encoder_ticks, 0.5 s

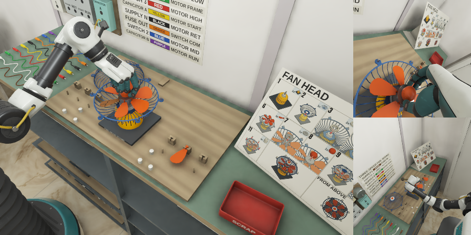R joints 29 9 90 -28 -104 61, 499 -385 164, 0 0 -100, 26 -97 0, 29, tips 16 24 124, 24 69 125, 6 68 125, -10 40 66, -22 39 59. Torso joints 450. Base. Camera 18 -861 731, 59 35 -72, 52 -85 1
2376,2146,3069,1726,861,2744,29,16,24,124,24,69,125,6,68,125,-10,40,66,-22,39,59,450,0,0,2048

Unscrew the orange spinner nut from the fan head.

2235,2377,3268,2262,1061,2278,12,15,42,120,22,59,123,6,61,123,-10,40,60,-20,40,55,450,0,0,2048
